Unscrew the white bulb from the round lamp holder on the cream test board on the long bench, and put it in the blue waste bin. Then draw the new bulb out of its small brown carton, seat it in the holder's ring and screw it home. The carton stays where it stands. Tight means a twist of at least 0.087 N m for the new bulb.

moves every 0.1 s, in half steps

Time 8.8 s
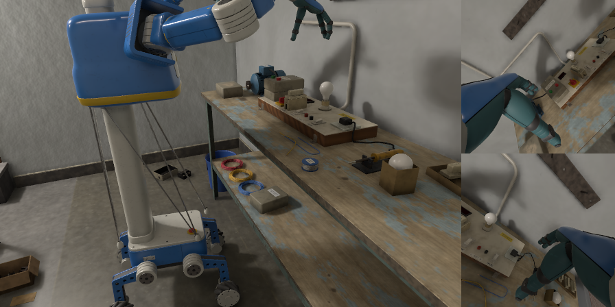C524 R567525536500600500598500520096t515488623i521606624m504606625e503505462 L494515651500600500402500480096t515512623i521394624m504394625e415497701

R498498500 L496498499
B505502497
B516506492
R500498500 B529510486
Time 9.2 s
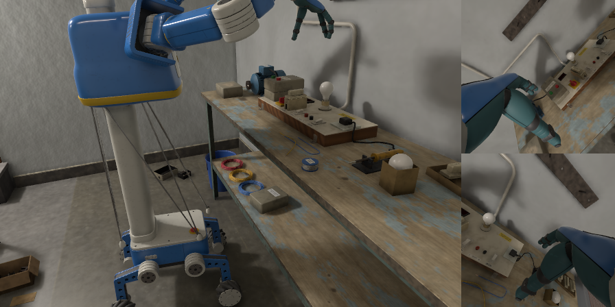C524 R568525535500600500598500518096t515488623i521606624m504606625e505505463 L497514651500600500402501482096t515512623i521394624m504394625e418497703

L509502506 B532512484
B524509488
hold
hold
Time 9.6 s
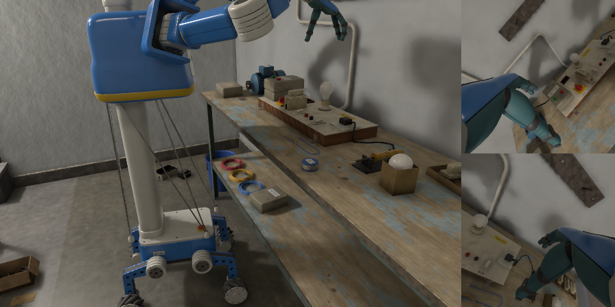C524 R579527538499600499599502516096t515488623i521606624m504606625e510505465 L512516656499600499401499484096t515512623i521394624m504394625e431497708

hold
hold
hold
hold
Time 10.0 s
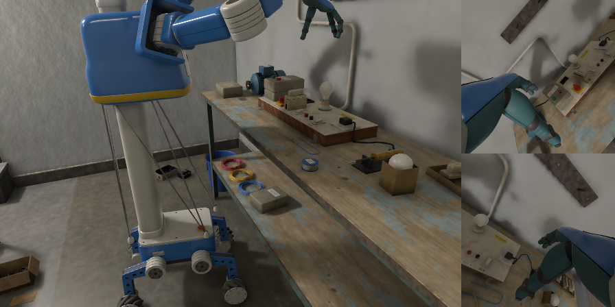C524 R575525535500600500599500516096t515488623i521606624m504606625e510505465 L508514653500600500401500484096t515512623i521394624m504394625e431497707

hold
hold
hold
hold
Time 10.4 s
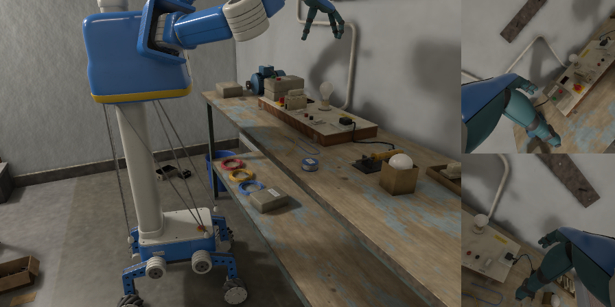C524 R576525536500600500599500516096t515488623i521606624m504606625e510505465 L508515654500600500401500484096t515512623i521394624m504394625e431497707

hold
R493498486500504500500 L512504493500504500500t500490501i500510501m500511500e490474491
R482498473500510500500 L526510486500506500500t500489501i500512501m500512500e508476494
R462492452500518500500 L543518475500512500500t500493501i500506501m500511500e561512504
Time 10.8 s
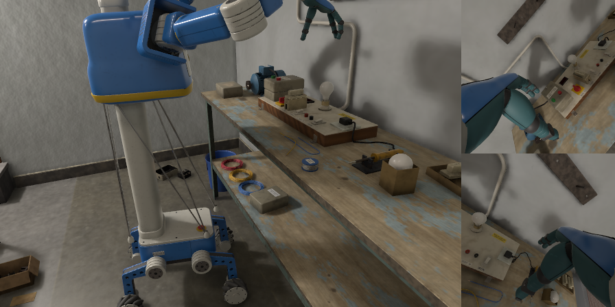C524 R574525533500600500599500512096t515488623i521606624m504606625e508505463 L512516653500600500401499487083t515503624i521405626m504404625e431494706

R450490436500522500500 L558522465500516498500t500496500i500503500
R443490422500526500500 L574532456500522500500t500490501i500506501m500503500
R438492415500530500500 L586538451500524500500t500496501i500501500m500501500
R432490407500534500500 L593542446500526500500t500487501i500507501m500505500
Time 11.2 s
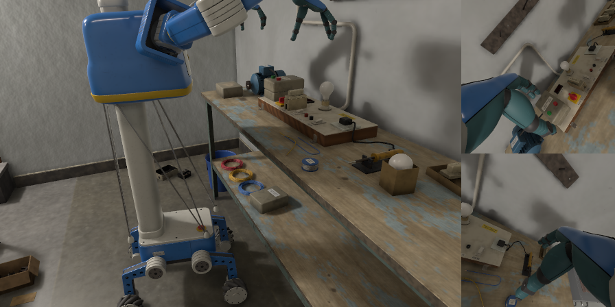C524 R563524518500600500600500494096t515488623i521606624m504606625e495500454 L527523644499600500400499501074t515496625i521408626m504407625e453505707

R428488405500536500500 L594540444500526498500t500503499i500499499m500499500
R426488404500534502500 L591540446500526498500i500499499
R426486406500534502500 L591540448500526498500
R428488406500534500500 L593540448499524498500
